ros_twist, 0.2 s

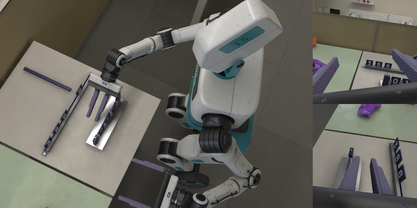R 508 172 125, 19 79 -59, 97 -24 -1, 26. L 313 413 250, 99 -16 -7, -13 -95 28, 128. Base. Camera 310 633 1585, -3 -36 -93, -98 -18 10

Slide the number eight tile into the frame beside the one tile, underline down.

right_twist: {linear: {x: 0.197, y: 0.084, z: 0.003}, angular: {x: 0.04, y: 0.00, z: 0.01}}
right_gripper: {position: 0.026}
left_twist: {linear: {x: 0.000, y: 0.000, z: 0.000}, angular: {x: 0.00, y: 0.00, z: 0.00}}
left_gripper: {position: 0.128}
cmd_vel: {linear: {x: 0.000, y: 0.000}, angular: {z: 0.00}}
